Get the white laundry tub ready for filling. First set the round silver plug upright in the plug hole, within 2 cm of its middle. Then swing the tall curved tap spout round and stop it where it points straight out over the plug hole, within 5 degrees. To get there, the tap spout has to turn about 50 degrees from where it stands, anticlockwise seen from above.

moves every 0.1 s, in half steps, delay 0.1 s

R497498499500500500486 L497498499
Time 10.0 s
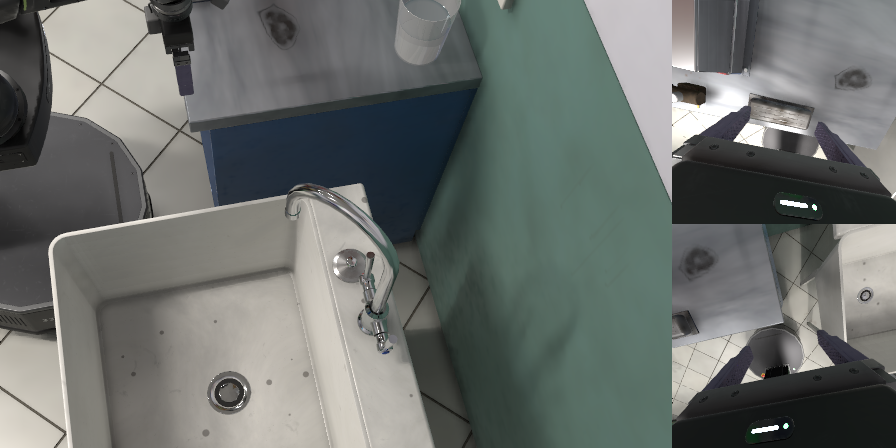C564 R459805473500600500524500403110e386726431 L463805576500600500524500403110e381731559

R505502494501504497500
R517506486501510494472
R529510478502516492500
R539512471502520492460
R547516466502524489465
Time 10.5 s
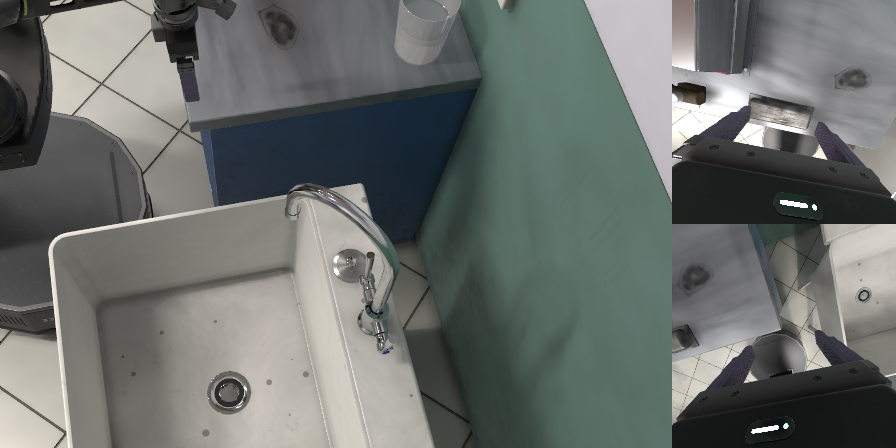C564 R465807468505600501513500401094e387726430 L463805576500600500524500403110e381731558

R555520460500528486462
R559520455499530484500
R561520454499532484500
R561520454499532484500
R559520455498532482500
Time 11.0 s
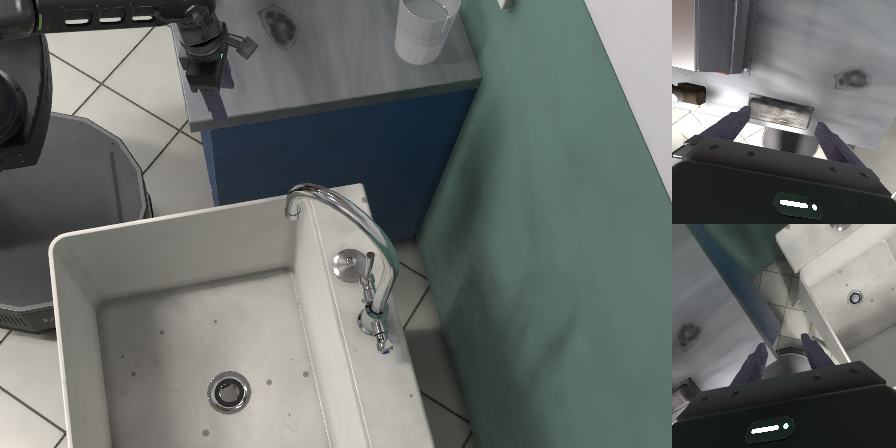C564 R482813456518598497484500401056e392727431 L463805576500600500524500403110e381731558

R559520455496532483500
R559520452496532483500
R561522454494530485500
R559522452493530486500
R559520452491532484500
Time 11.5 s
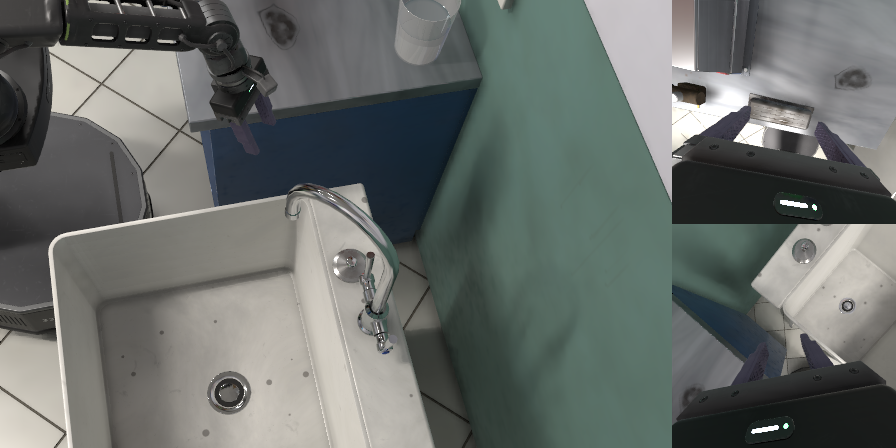C564 R499819443528595485455499411056e401730433 L463805576500600500524500403110e381731558

R559520452491532484500
R558520453491532484500
R558520451490532485500
R557520449489532488500
R556520447489530488500
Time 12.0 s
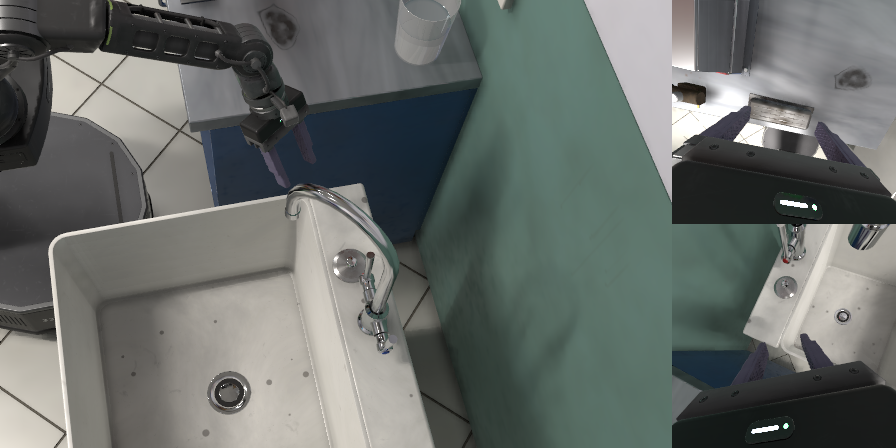C564 R516826429532589468430500429056e414737440 L463805576500600500524500403110e381731559

R556520447488530489500
R555520446488530489500
R549520447488528489500
R544518451487526492500
R538518457488522493500
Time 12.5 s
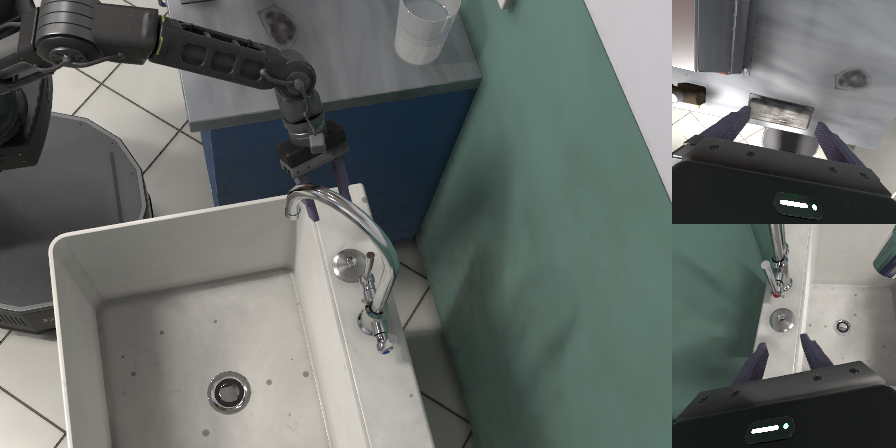C564 R530832414528582450413500450056e430751446 L463805576500600500524500403110e380731559

R532518461492518496500
R523516470495512496500
R514516478496506498500
R505510487498502497500
hold
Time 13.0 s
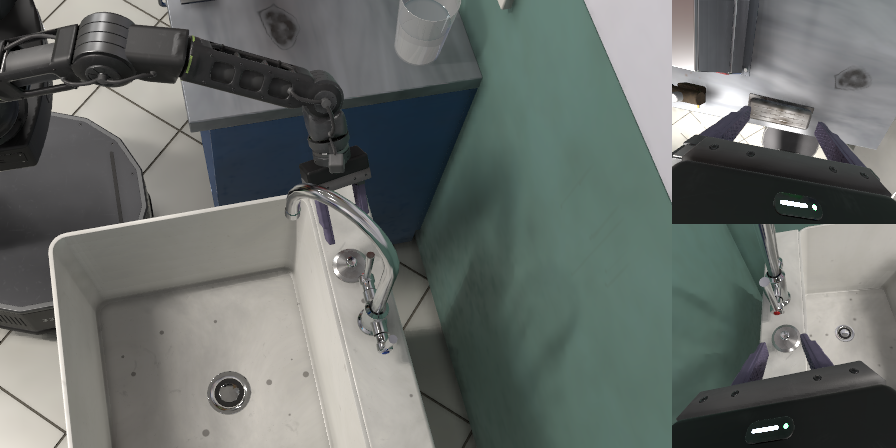C564 R536837407524579444408499460056e437762447 L463805576500600500524500403110e380731559

hold
hold
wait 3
R497496499
R497494499
hold
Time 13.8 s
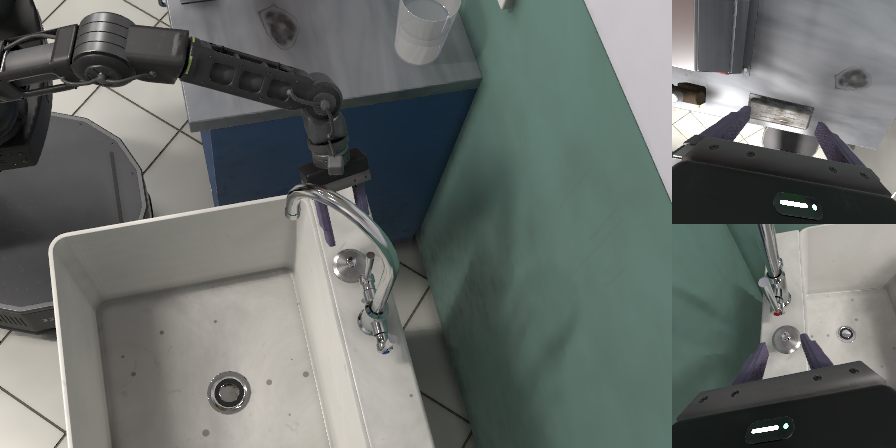C564 R536836407525579444409500459056e437762447 L463805576500600500524500403110e381731559

hold
R497500499500500500482
R502512492
R506524481
R507532476
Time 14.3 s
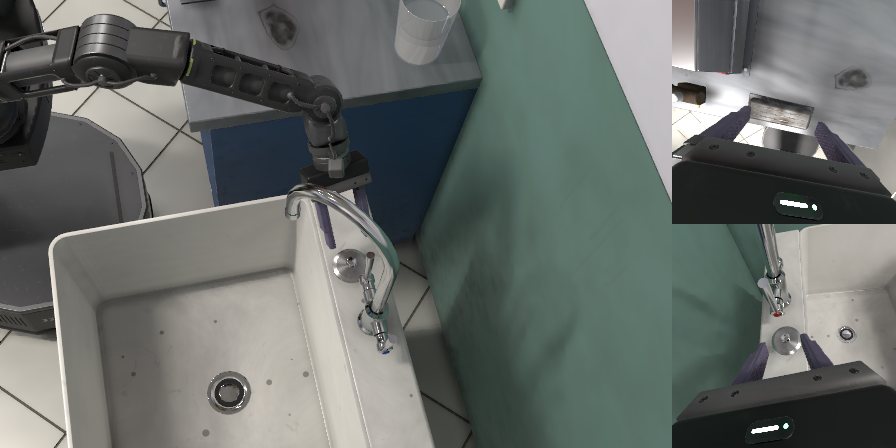C564 R537839405525579444409500459056e438764447 L463805576500600500524500403110e381731559

R507532476
R506528481
R506522484
R504516488
R502510489
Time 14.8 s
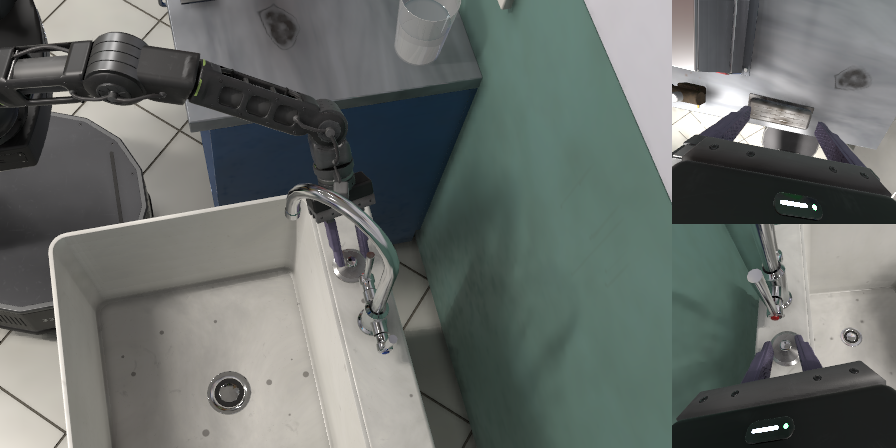C564 R539847399525579444409500460038e441771444 L463805576500600500524500403110e380731559

hold
hold
R497498502500500500462
hold
hold
R497498499
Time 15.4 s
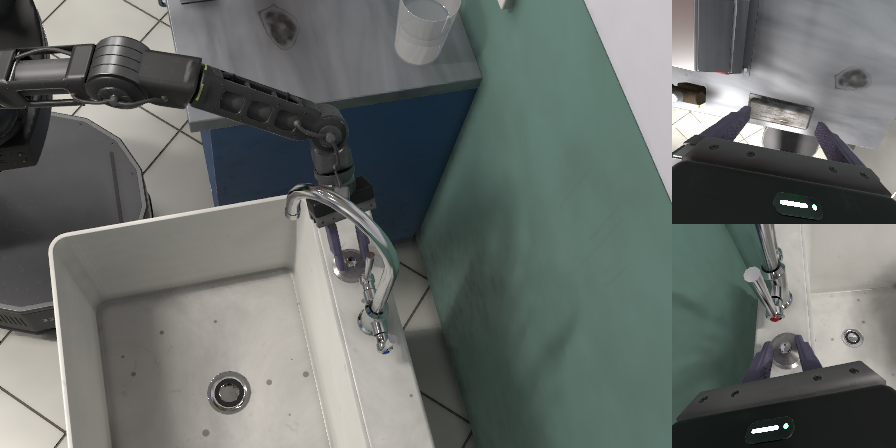C564 R540848399525579444409500459033e441772444 L463805576500600500524500403110e380731559

hold
hold
hold
hold
R490482510
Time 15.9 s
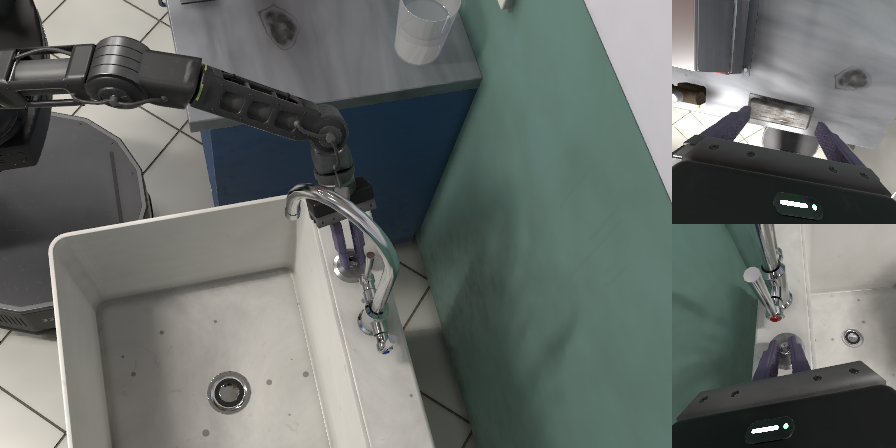C564 R540848399525579444409500459019e441772444 L463805576500600500524500403110e381731559

R479466519
R461458532500498500500
R442462535500496500500
R421472530498494501500
R404486519498492501500
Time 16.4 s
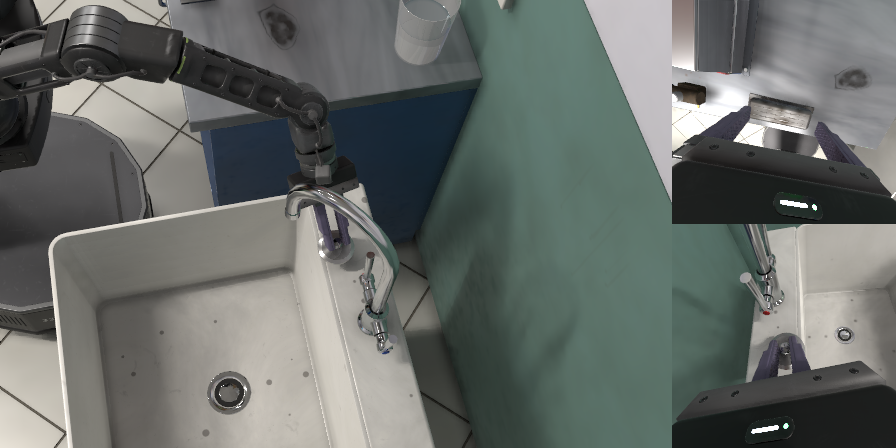C564 R530840405527579444410501457019e434757446 L463805576500600500524500403110e381731558

R400504498500490500500e435428484
R405520475501490502500
R420536453501490502500
R436548437501488502500
R450556430501488502500
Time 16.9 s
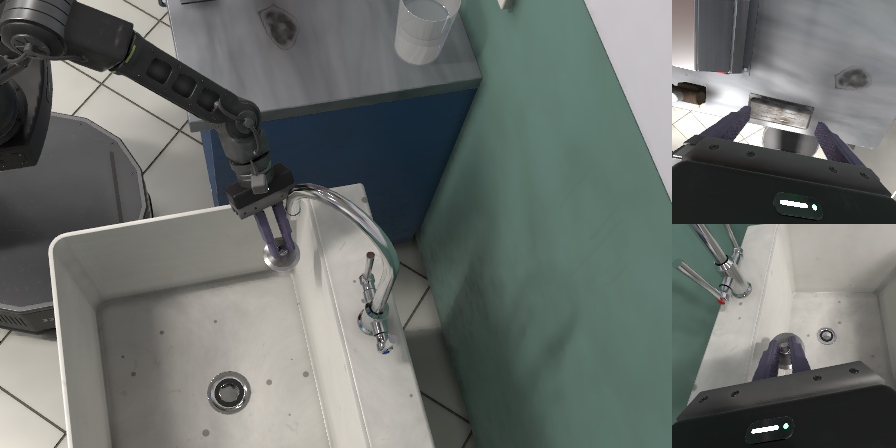C564 R504846398533579448415500447019e417739441 L463805576500600500524500403110e381731558

R459560426501488502500
R466564426504486502500
R471566430504486502500
R478560443503488501500
R482550456503490501500
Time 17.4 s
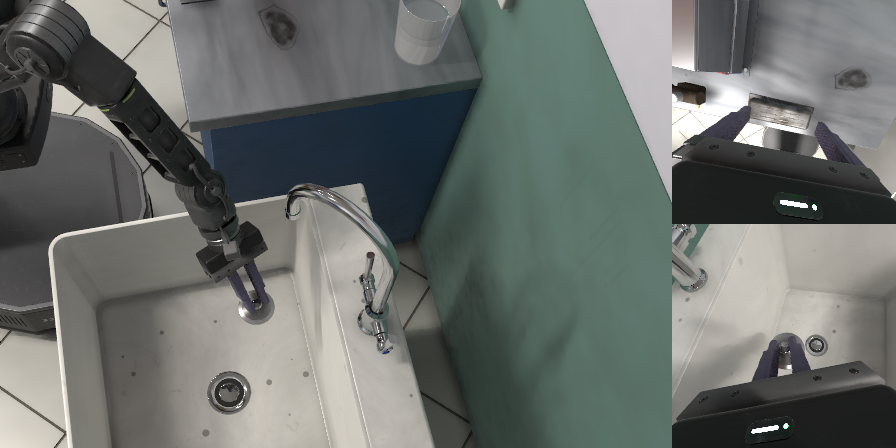C564 R496863380537580453422500438019e421743437 L463805576500600500524500403110e381731559

R481552465502492503500e557556555
R480560460502490503500e575588577
R486566451501486502500e569602552
R483578451501486502500e553602507
R478588454503488501500e541598479
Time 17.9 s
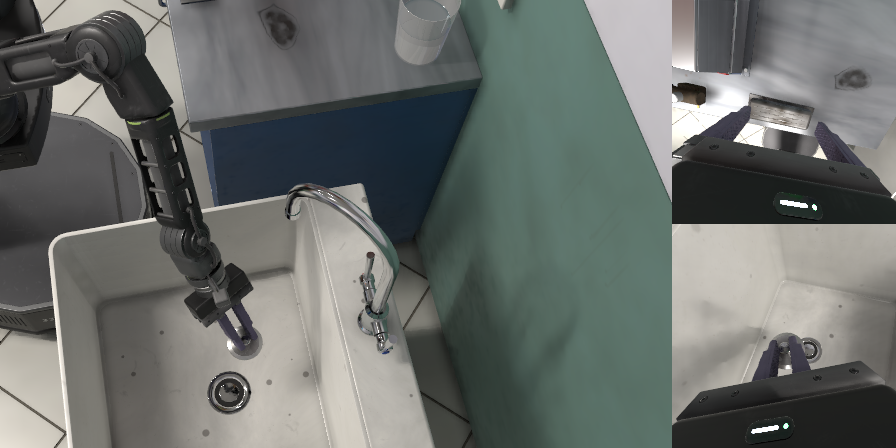C564 R491883366539583461430499429019e439767448 L463805576500600500524500403110e381731559

R477590460503488501500e532596469
R476592465501488502500e523594463
R479588473501492502500e515586468
R481580479501494502500e508578473
R485570486501496502500e503566476
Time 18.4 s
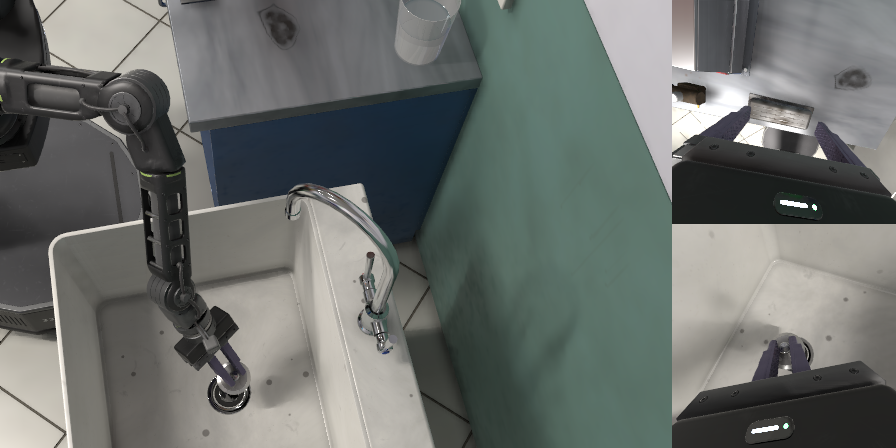C564 R487906358541585466436500423019e445787441 L463805576500600500524500403110e381731559

R490558492500496500500e500554483
R494542495e498542489
R496532498
R498518501
hold
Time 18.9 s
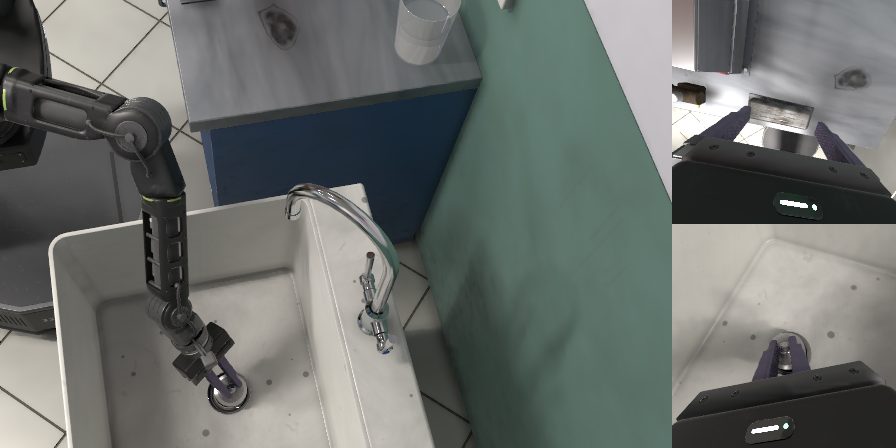C564 R485920356541585467438500421019e445802437 L463805576500600500524500403110e381730559

hold
hold
R498500501
R498506501
R498508501
R498508501
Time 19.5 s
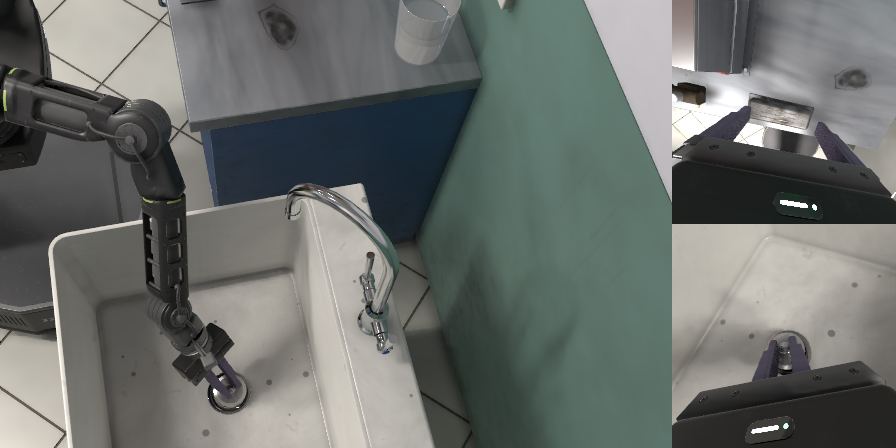C564 R485921356542585467438500421019e445803436 L463805576500600500524500403110e381730559

R498508501
R498508501
R498508501
R497508502
R494508502
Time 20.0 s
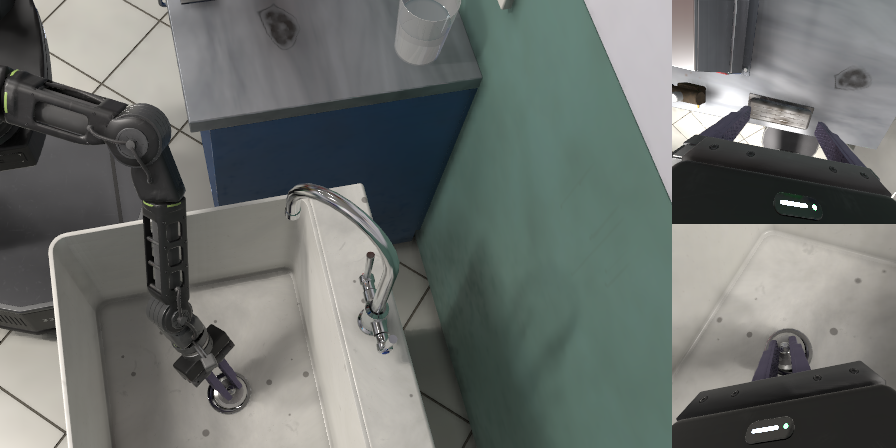C564 R485924356541585467438500421019e444805436 L463805576500600500524500403110e381730559

R493506505
R493508505
R495510506
R493514507
R498498501500500500500
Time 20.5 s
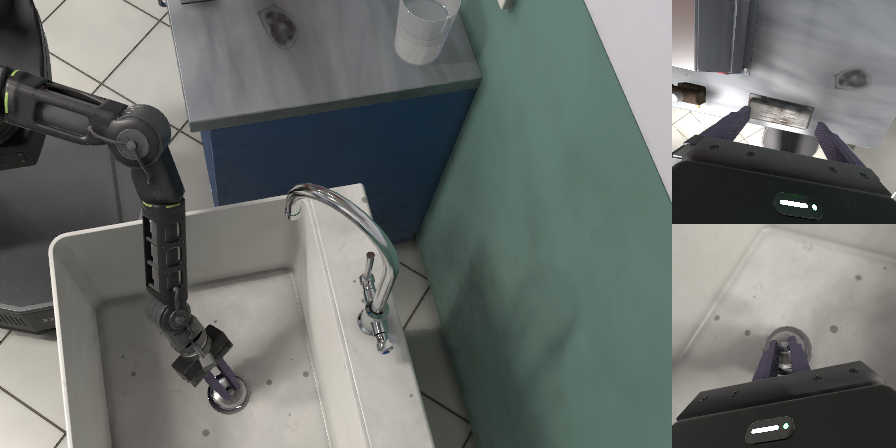C564 R484925356542584466438500422019e444807437 L463805576500600500524500403110e381730558

hold
hold
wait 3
R500498500500500500514
R500498500500500500513
hold
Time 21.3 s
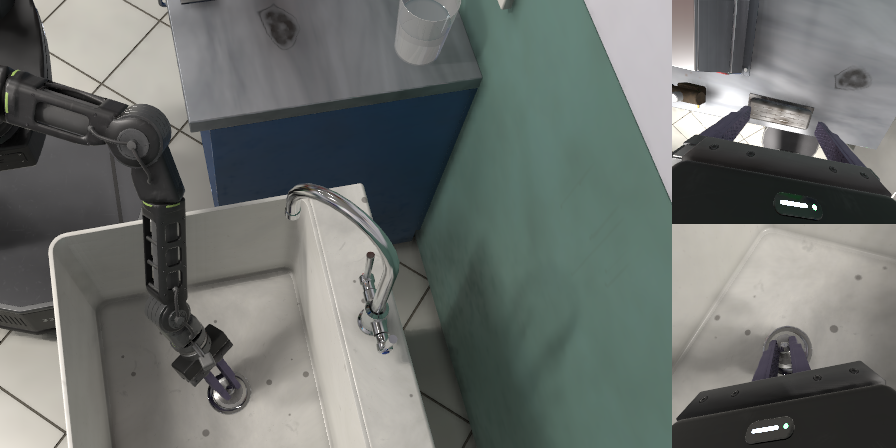C564 R484925356542584466438500421019e444806436 L463805576500600500524500403110e381730559

hold
hold
hold
R497490502500500500524
R493472507
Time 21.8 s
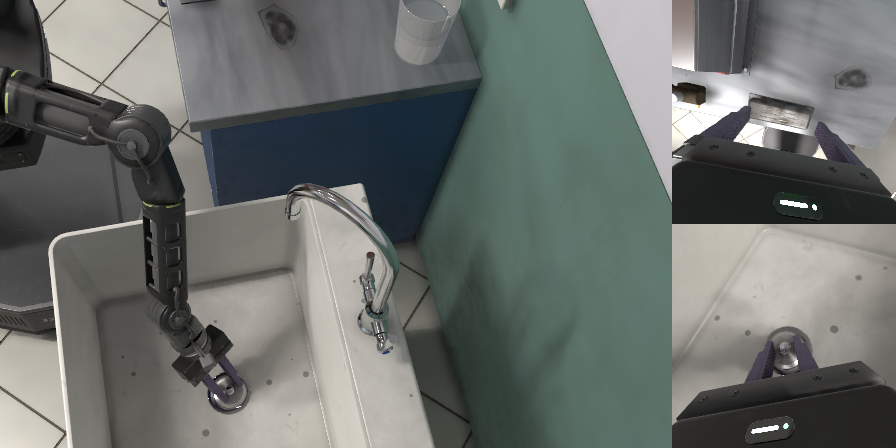C564 R484925357542584466438500422032e444806436 L463805576500600500524500403110e381730558

R493450515
R497434521e506444527 Le504502502
R501420526e503430532
R504408531e497416531
R508402533e490408531
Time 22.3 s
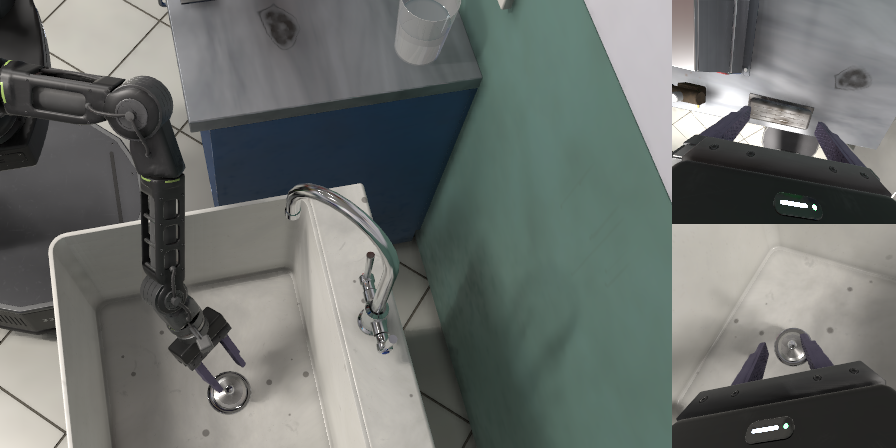C564 R484906362542584466438500421056e445788444 L463805576500600500524500403110e381730559

R509402538e483406531
R510402539e474404530
R511402541e465404524
R511402541500500500500e457406522
R512402543499498498500e451410524
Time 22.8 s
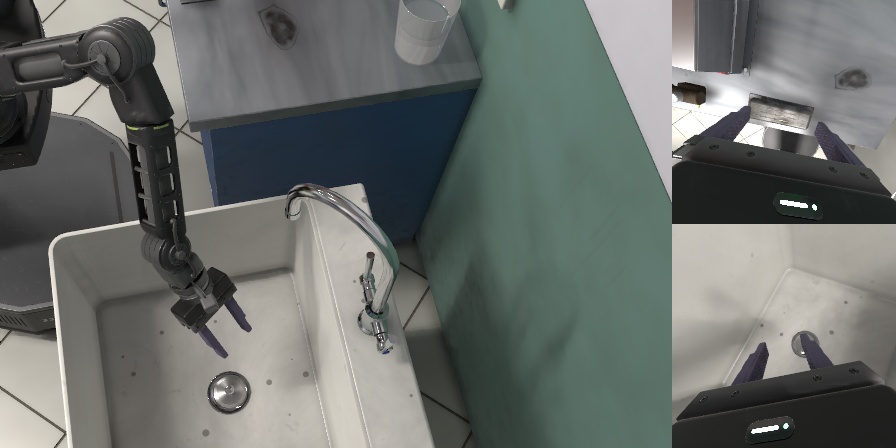C564 R487879373542584466438500421056e437762452 L463805576500600500524500403110e381730559

R512402543498496497500e444414521
R513402544497496495500e436416517
R512402545495496493500e430420511
R512402545495496493500e426426509
R514402546495496493500e431444523
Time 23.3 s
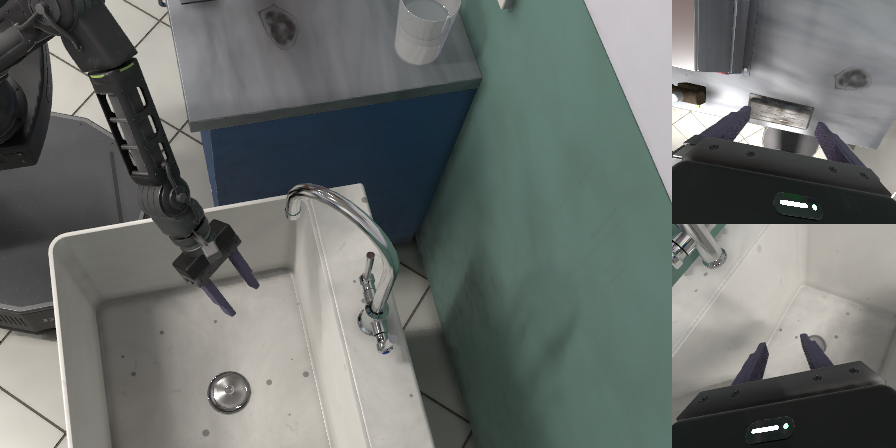C564 R490855384547581466441500419056e423743456 L463805576500600500524500403110e381730559

R516404545495496493500
R516404545494496495500
R516402545494496495500
R519400542495496493500
R520400540497496495500
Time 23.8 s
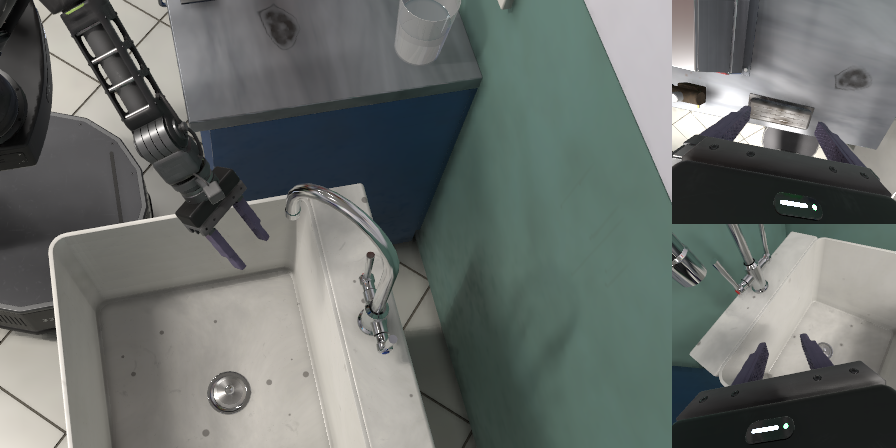C564 R495826398554576464445500417056e407736477 L463805576500600500524500403110e381731559

R519406535497496495500
R520414530
R519426521e494514531
R516438516e498510518
R512450511e501508512
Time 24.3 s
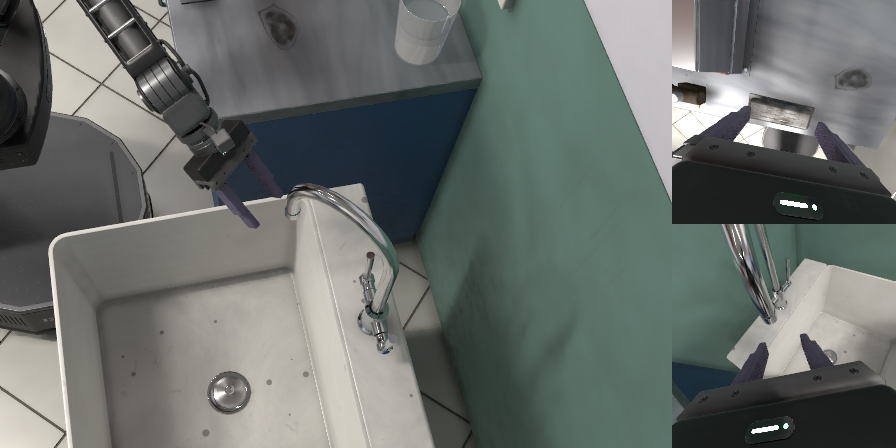C564 R500806405556575464446500416056e403740488 L463805576500600500524500403110e381730559

R510462508
R506474505
hold
hold
R499498498
